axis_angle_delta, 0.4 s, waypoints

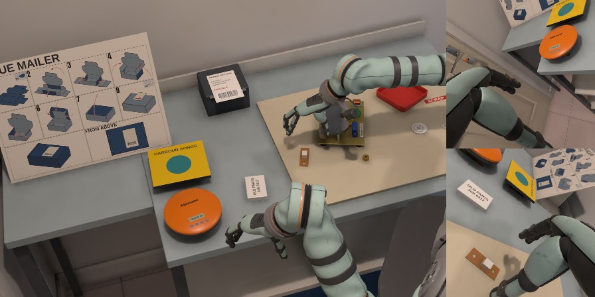R 434 -323 91, 2 0 -100, 97 24 2, 79, tips 12 -6 104, 18 84 106, 3 87 105. L 392 103 193, 0 0 -100, -100 0 0, 81, tips 13 10 103, 18 -89 104, 3 -89 105. Base. Camera 83 775 1222, 33 -62 -71, -92 -40 -8

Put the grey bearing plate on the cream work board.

right position: -2.8 -6.8 0.5; rotation: 0.22 -0.96 0.15 6.5; gripper: 4.2; thumb: 0.0 2.2 0.0; index: 0.0 -1.7 -0.1; middle: 0.0 -2.0 0.0
left position: -0.1 0.0 0.0; rotation: -0.38 -0.92 0.07 0.1
